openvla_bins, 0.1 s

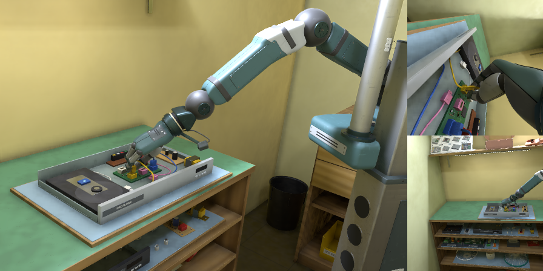R -183 82 1025, -53 68 51, -64 8 -76, 3, tips 14 34 124, 16 59 125, 7 45 63. Base. Camera 490, 10 -94 -33

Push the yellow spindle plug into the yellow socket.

128 128 128 128 128 128 0 129 130 127 128 126 127 128 128 128 128 128 128
